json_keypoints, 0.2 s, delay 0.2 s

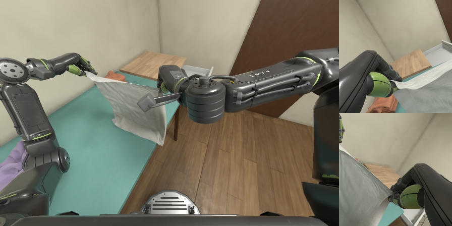R 432 31 1124, 50 30 -81, 80 21 57, 0, tips 15 41 126, 22 50 125, 4 48 126, -13 47 122, -27 49 109. L 560 336 1109, 48 -34 -81, -79 24 -57, 0, tips 13 -41 125, 20 -51 126, 3 -49 125, -13 -47 122, -28 -49 109. Base. Head 0 48. Camera 102 2 1361, 67 0 -74, 0 -100 0
{"right": {"points": [371.6, -5.3, 1221.3, 423.6, 28.6, 1118.1, 439.5, 32.7, 1129.4], "thumb": [14.8, 40.5, 125.5], "index": [22.1, 49.7, 125.5], "middle": [3.9, 48.3, 125.8], "ring": [-12.7, 46.8, 121.7], "little": [-27.2, 49.2, 109.0]}, "left": {"points": [502.7, 376.0, 1206.4, 552.3, 338.1, 1103.4, 568.0, 333.2, 1114.7], "thumb": [12.5, -40.7, 124.6], "index": [19.6, -51.1, 125.8], "middle": [3.2, -48.8, 125.4], "ring": [-12.9, -47.3, 122.0], "little": [-27.9, -49.0, 109.2]}, "base": [0.0, 0.0, 0.000], "head": [0.001, 0.837]}

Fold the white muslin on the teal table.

{"right": {"points": [399.1, -20.0, 1188.6, 454.1, 15.2, 1087.4, 469.7, 19.2, 1099.2], "thumb": [16.7, 62.3, 117.2], "index": [19.4, 37.1, 119.8], "middle": [4.6, 41.9, 122.3], "little": [-27.2, 49.1, 109.0]}, "left": {"points": [528.3, 364.5, 1173.6, 581.7, 325.6, 1072.9, 597.1, 320.9, 1084.8], "thumb": [17.2, -60.6, 116.8], "index": [19.4, -37.3, 120.7], "middle": [4.2, -44.2, 123.3], "ring": [-12.9, -48.1, 122.0], "little": [-27.9, -48.9, 109.2]}, "base": [0.0, 0.2, 0.000]}
